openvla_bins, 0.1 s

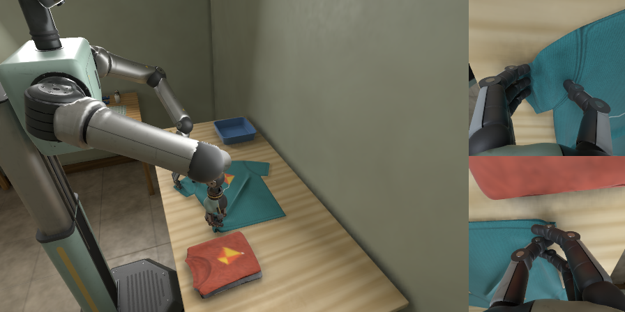R -72 268 1100, 0 82 57, -94 20 -28, 0, tips 0 4 143, 23 -14 139, 0 15 151, -23 -13 139. L -240 130 1349, 1 82 57, 94 -20 28, 55, tips 0 37 145, 23 -35 147, 0 -35 147, -23 -35 147. Base. Camera 897, 0 -82 -57

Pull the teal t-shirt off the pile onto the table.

128 128 128 128 128 128 0 128 128 128 128 128 128 128 128 128 128 128 128 128 129 128 128 128 128 111 128 128 128 128 128 128 128 128 128 128 128 128 128 128 128
